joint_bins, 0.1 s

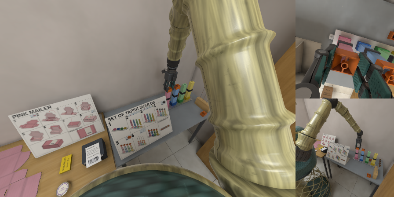R joints 141 -8 -14 101 20 -44 -40, 762 -281 240, 0 -1 -100, 32 -95 1, 44. Torso joints 606. Base. Camera 133 -13 721, 73 -11 -67, -15 -99 0

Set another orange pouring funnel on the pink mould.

128 128 128 128 128 127 128 86 128 128 128 128
